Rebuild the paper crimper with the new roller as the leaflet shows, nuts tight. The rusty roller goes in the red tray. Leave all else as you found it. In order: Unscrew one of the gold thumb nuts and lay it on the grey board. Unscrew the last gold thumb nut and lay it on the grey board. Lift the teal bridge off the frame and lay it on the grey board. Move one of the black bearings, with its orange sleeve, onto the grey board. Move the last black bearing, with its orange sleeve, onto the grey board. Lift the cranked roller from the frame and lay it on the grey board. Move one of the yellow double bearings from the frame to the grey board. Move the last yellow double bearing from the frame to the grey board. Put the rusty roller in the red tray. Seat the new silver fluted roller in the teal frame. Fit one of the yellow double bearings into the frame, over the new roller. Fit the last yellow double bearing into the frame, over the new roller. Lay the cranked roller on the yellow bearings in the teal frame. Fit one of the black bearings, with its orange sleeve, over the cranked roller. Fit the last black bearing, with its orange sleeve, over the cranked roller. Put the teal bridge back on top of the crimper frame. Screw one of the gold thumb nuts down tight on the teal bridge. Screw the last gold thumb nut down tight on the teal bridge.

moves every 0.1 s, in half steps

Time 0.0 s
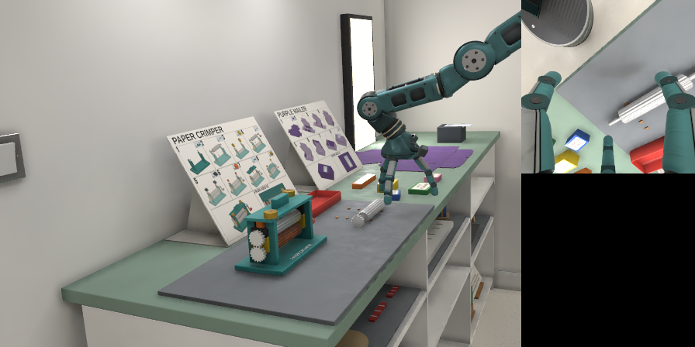C511 R590585604500600500401500511148t500416653i573542653m427542653e631504586

hold
R498500500500502500500t500506500i495497500m505497500
R496498501500506502500t500512500i490494500m510494500
R493496503499510504500i490494500m510494500
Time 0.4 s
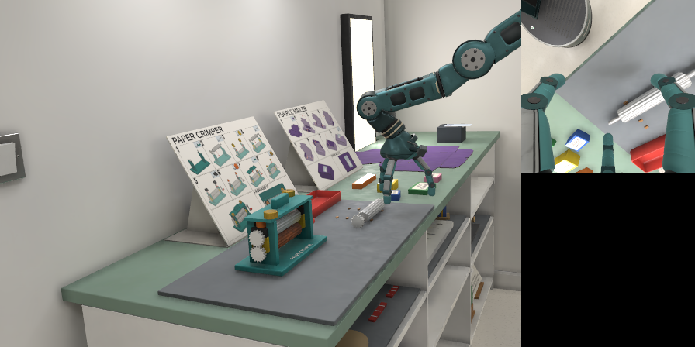C511 R590585604499600500401499514135t500424653i565538653m435538653e631503587

R493496503499514504500t500509500i491495500m509495500
R489494502499520504500t500506500i491495500m509495500
R487492504499526506500t500505500i491495500m509495500
R485490506499530506500t500505500i491495500m509495500
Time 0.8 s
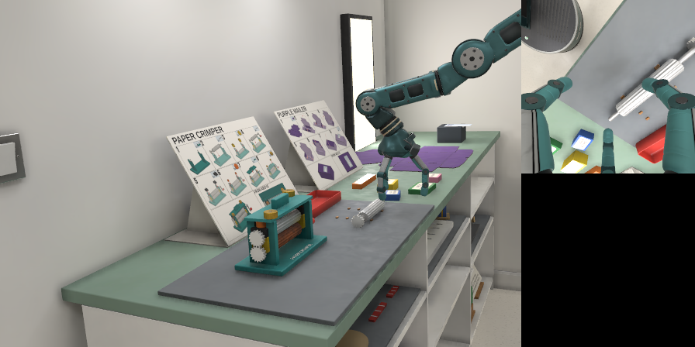C511 R587584605496600500404496529113t500433653i555532653m445532653e631502588

R487490506499534506500t500507500i491495500m509495500
R485488506499536506500t500508500i491495500m510495500
R487490504497538504500t500508500i490494500m510494500
R485488506497538504500t500508500i490494500m510494500
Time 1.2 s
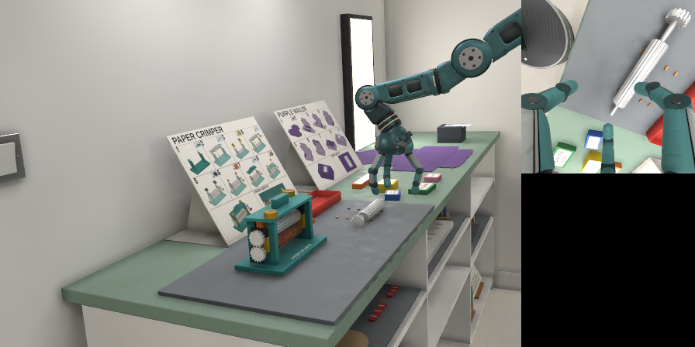C511 R584582606492600501416493553090t500442653i544526653m456525653e632502591

R487488506498540502500t500508500i490494500m510494500
R489488504500540502500t500508500i490494500m510494500
R489488502500538500500t500508500i489494500m511494500
R493490503498538498500t500511500i489494500m511494500
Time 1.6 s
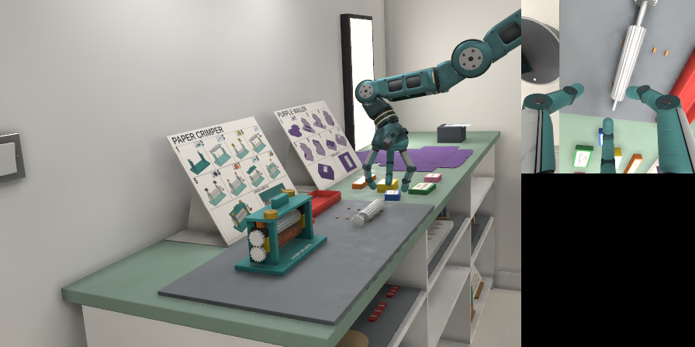C511 R582579607493600503433493574065t500452653i532519653m468519653e633502593

R493488503498538498500t500512500i489494500m511494500
R493488503498538498500t500512500i495497500m505497500
R493488503498538498500t500513499i495497499m505497499
R493488503498538498500i498499499m502499499
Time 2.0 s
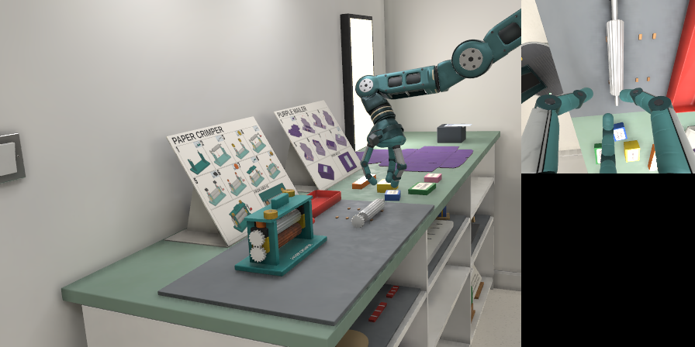C511 R581577608496600503456495590043t500467653i524514653m476514653e633503594

R496488501501538496500t500510497i485491494m515492494
R496488501501538496500t500502500i499499500m501500500
R496488501499538496500t500503499i497498499m503498499
R496486501499538496500t500514495i486492493m514492493
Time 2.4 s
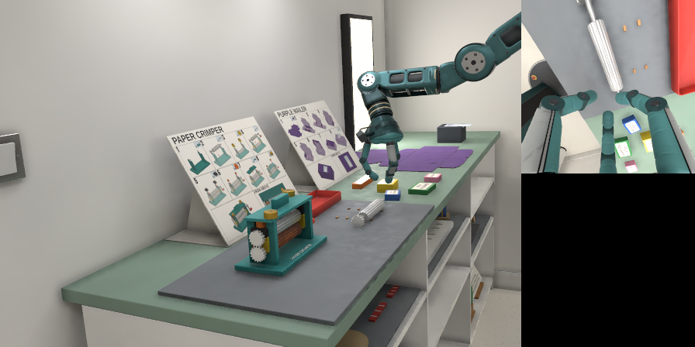C511 R580574608500600503482497598031t500473651i519511651m481511651e635505594

R496486501501538496500t500500501i504502502m496502502
R496486501501538496500t500502500i498499499m502499499
R498486502501538496500t500493504i511507505m489507505
R498484500501540496500
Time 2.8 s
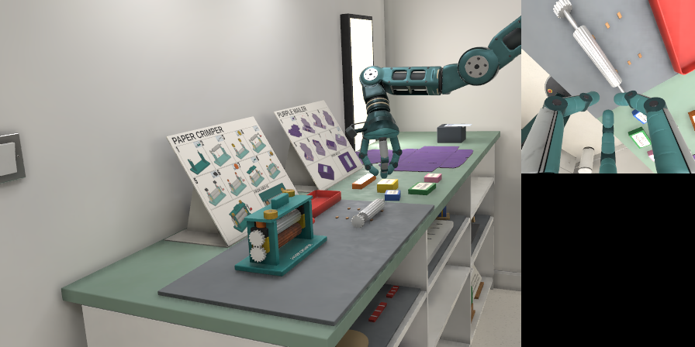C511 R579571608503600504506496600025t500476651i517510650m483510650e637507594

R498484500501538496500
R498482500501538496500
R500484502501538496500
R498484502502538498500
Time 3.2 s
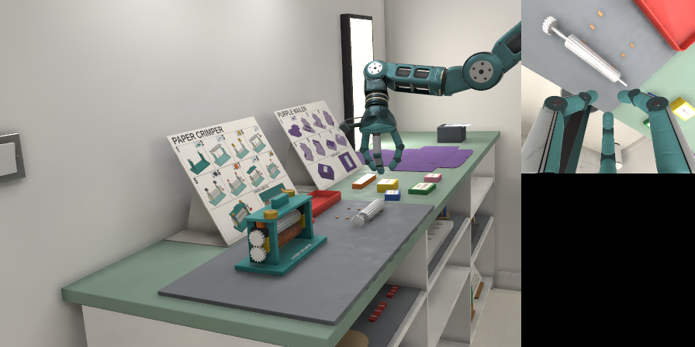C511 R579568608508600502537495593035t500473653i522513653m478513653e640510593

R498482502502538498500
R498480500502540498500
R500480500502540500500
R500480500504538501500
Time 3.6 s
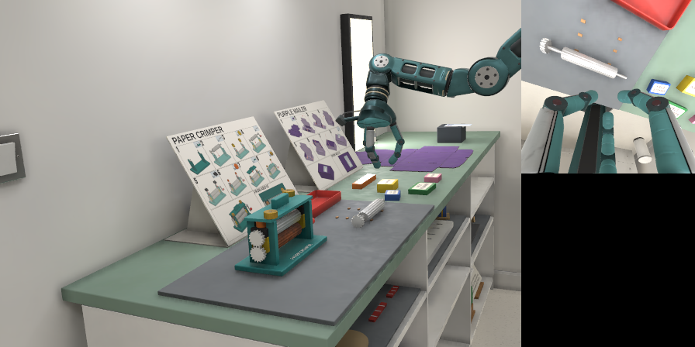C511 R579564608509600502561493579036t500473653i522513653m478513653e642514592

R500480502504538501500
R500480500502538500500
R500480500502538502500
R500480500502538502500
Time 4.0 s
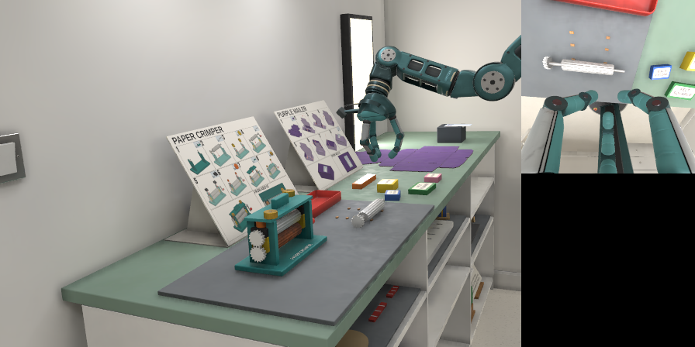C511 R579559609508600501580493559036t500473653i522513653m478513653e645517590

R500480500504538503500
R500480500504538503500
R500480500503538505500
R502480500501538504500
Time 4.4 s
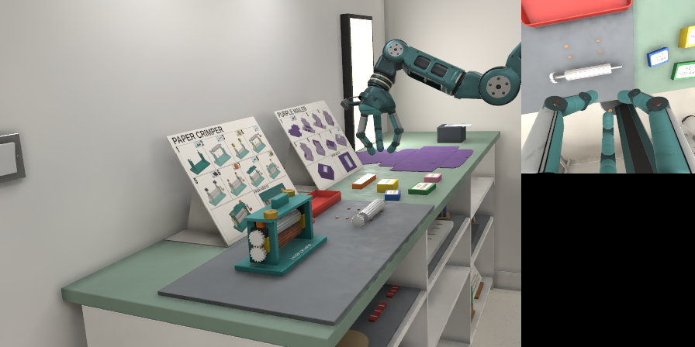C511 R579555609506600501594494535036t500473653i522513653m478513653e647520588

R502480502501538504500
R502482502501538504500
R500482500501538504500
R500482500501536504500
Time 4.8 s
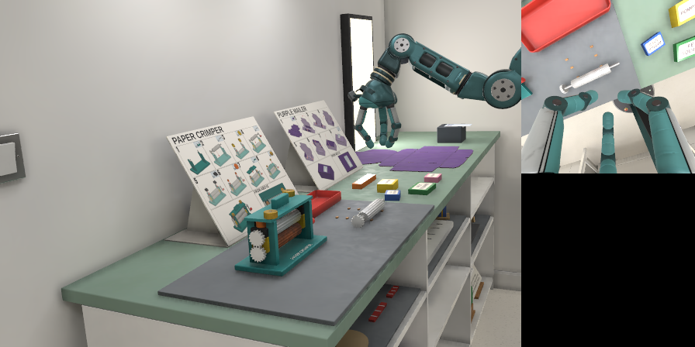C511 R579551609503600500600497508036t500473653i522513653m478513653e649522586

R500486500501532504500
R500490500502526502500
R500492500500520502500
R500494500500516502500
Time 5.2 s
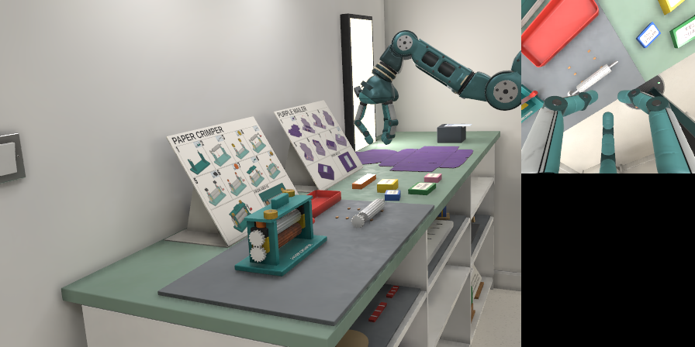C511 R579549609501600500600499490036t500473653i522513653m478513653e650522585

R500496500500512502500
R500496500
hold
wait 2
B500500501
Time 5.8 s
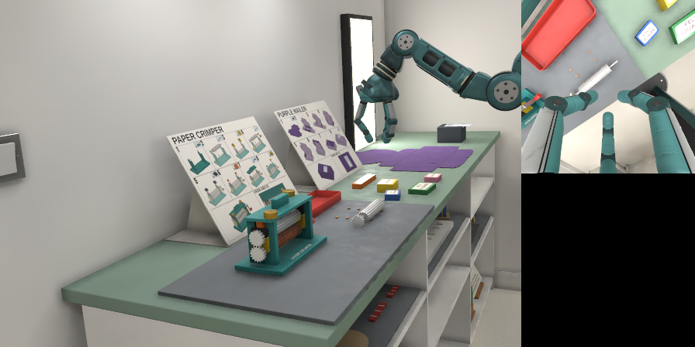C511 R579549609500600500599500486036t500473653i522513653m478513653e650523584

B500500507
B500500518
B500500531
B500500543
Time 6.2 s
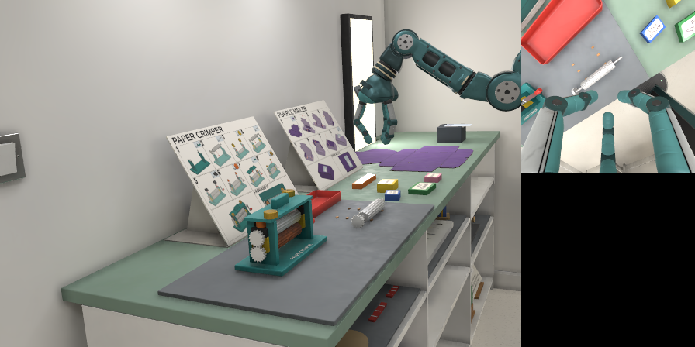C511 R577549603500600500600500491036t500473653i522513653m478513653e649523581

R499500496 B500500554
B500500563
B500500571
R500500498 B500500576
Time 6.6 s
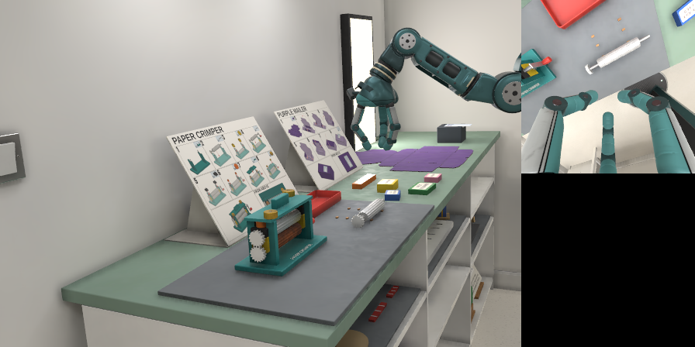C511 R572549582500600500600500506036t500473653i522513653m478513653e646523569

B500500580
B500500582
B500500582
B500500580
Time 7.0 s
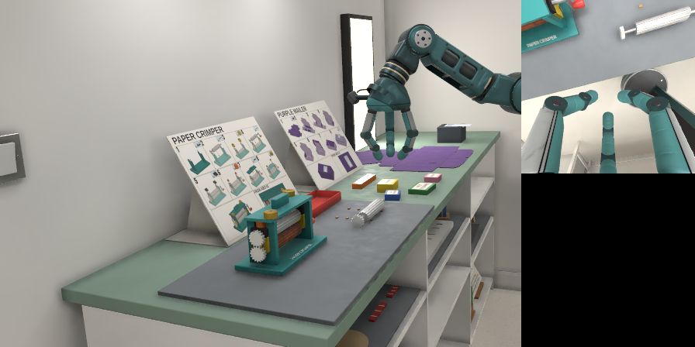C511 R572549543500600500595500531036t500473653i522513653m478513653e647523552

B500500576
B500500570
B500500562
B500500552
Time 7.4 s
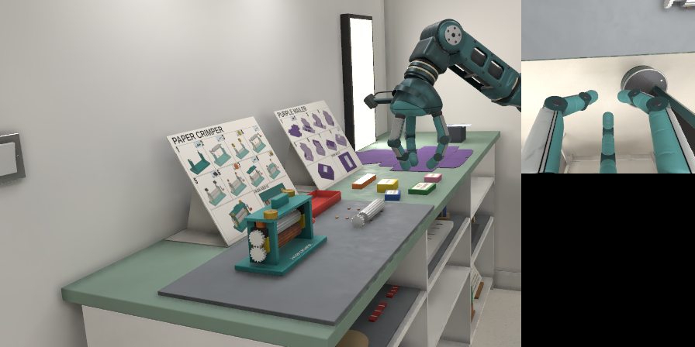C511 R579549514500600500587500550036t500473653i522513653m478513653e650523538

R500500502 B500500541
B500500530
R499500504 B500500518
B502500507
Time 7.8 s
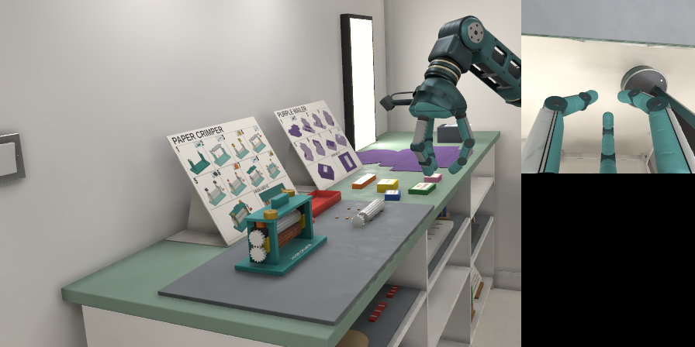C511 R584549502500600500582500558036t500473653i522513653m478513653e653523532

R499500504 B509500500
R498500502 B520500498
B532500499
B543500500
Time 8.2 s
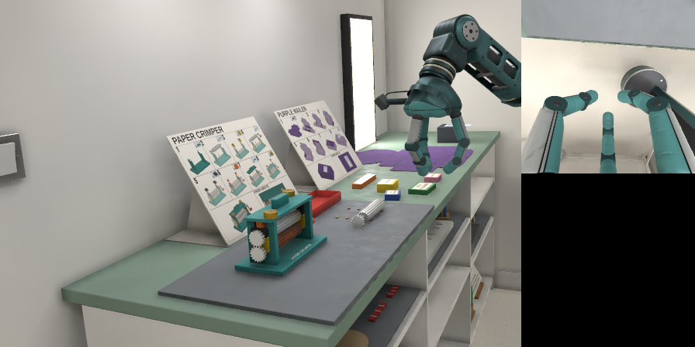C511 R579548498500600499582501558036t500473653i522513653m478513653e647523528

B553500500
B561500500
B566500500
B568500500
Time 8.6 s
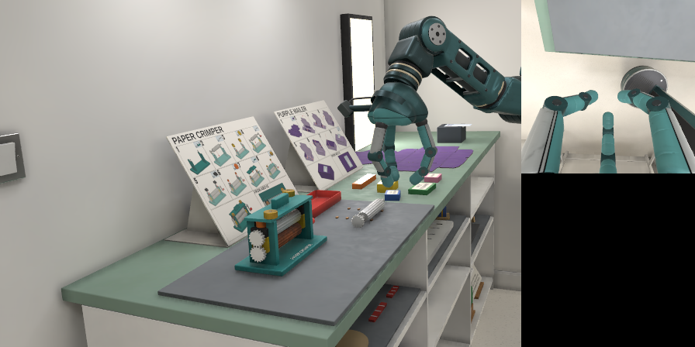C511 R561548485500600500582500558036t500473653i522513653m478513653e627523513

B569500500
B568500500
B563500500
B556500500
